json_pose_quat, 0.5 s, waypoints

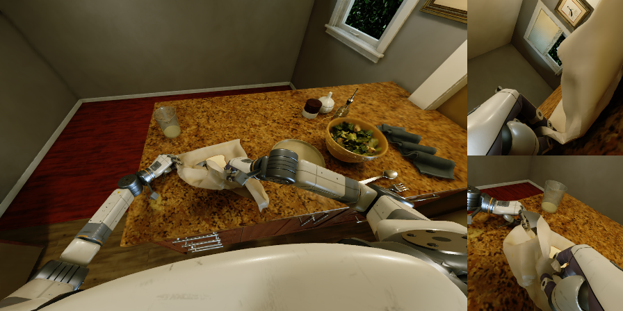R 374 -45 1104, -12 32 -94, 93 36 0, 0, tips 21 64 113, 20 72 124, 5 39 121, -13 52 122, -28 55 109. L 595 189 951, 49 -46 -74, -46 58 -67, 0, tips 14 -41 124, 22 -50 125, 5 -50 127, -12 -48 122, -27 -49 110. Base. Head -9 53. Camera 123 -12 1597, 59 -9 -80, -16 -99 0
{"right": {"position": [0.374, -0.045, 1.104], "rotation": [0.140, -0.557, -0.812, -0.099], "gripper": 0.000, "thumb": [0.021, 0.064, 0.113], "index": [0.020, 0.072, 0.124], "middle": [0.005, 0.039, 0.121], "ring": [-0.013, 0.052, 0.122], "little": [-0.028, 0.055, 0.109]}, "left": {"position": [0.595, 0.189, 0.951], "rotation": [0.163, -0.324, 0.874, -0.323], "gripper": 0.000, "thumb": [0.014, -0.041, 0.124], "index": [0.022, -0.050, 0.125], "middle": [0.005, -0.050, 0.127], "ring": [-0.012, -0.048, 0.122], "little": [-0.027, -0.049, 0.110]}, "base": [0.000, 0.000, 0.000], "head": [-0.159, 0.926]}

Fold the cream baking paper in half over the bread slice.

{"right": {"position": [0.327, -0.060, 1.057], "rotation": [0.051, -0.527, -0.817, -0.230], "thumb": [0.020, 0.070, 0.109], "index": [0.020, 0.063, 0.123], "middle": [0.005, 0.037, 0.119], "ring": [-0.013, 0.053, 0.122]}, "left": {"rotation": [0.164, -0.324, 0.874, -0.324], "thumb": [0.018, -0.063, 0.115], "index": [0.020, -0.037, 0.120], "middle": [0.005, -0.041, 0.123]}, "head": [-0.161, 0.926]}
